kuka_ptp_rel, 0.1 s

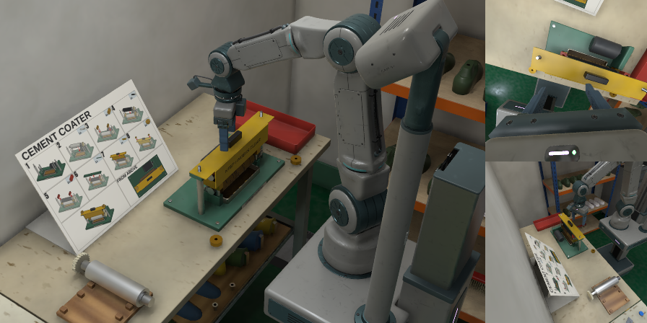R joints 24 6 22 116 -2 59 -26, 452 -25 238, 0 0 -100, 42 -91 0, 76. Torso joints 484. Base. Camera -352 1030 1208, 46 -64 -62, -81 -59 1

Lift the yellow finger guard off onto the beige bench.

PTP_REL {A1 0.61, A2 1.15, A3 -1.34, A4 -1.59, A5 -0.10, A6 0.41, A7 3.08}
